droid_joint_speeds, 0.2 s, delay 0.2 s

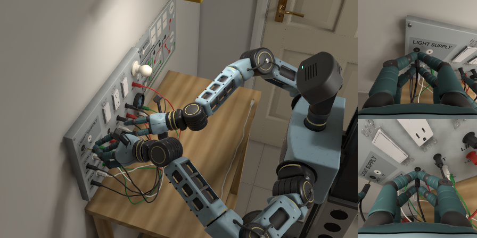R joints 129 -15 -116 68 -116 51 44, 611 191 231, 91 25 -32, -1 -77 -64, 0, tips 19 -6 131, 19 7 130, -19 9 131, -19 -9 131. L joints 140 70 -113 100 -100 52 -48, 615 353 307, 91 -7 -41, 0 -98 17, 0, tips 19 6 131, 19 -6 131, -19 -10 131, -19 9 132. Torso joints 567. Base. Camera 171 964 1169, 23 -66 -71, -94 -34 0

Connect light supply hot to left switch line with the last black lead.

[-0.01, 0.00, 0.00, -0.01, 0.00, 0.00, -0.01, 1.00, 0.000, 0.000, 0.000, 0.000, 0.000, 0.000, 0.000, 0.000, 0.000, 0.000, 0.000, 0.000, -0.01, -0.01, 0.00, -0.01, 0.00, -0.01, 0.00, 1.00, 0.000, 0.000, 0.000, 0.000, 0.000, 0.000, 0.000, 0.000, 0.000, 0.000, 0.000, 0.000, 0.000, 0.000, 0.000, 0.00]
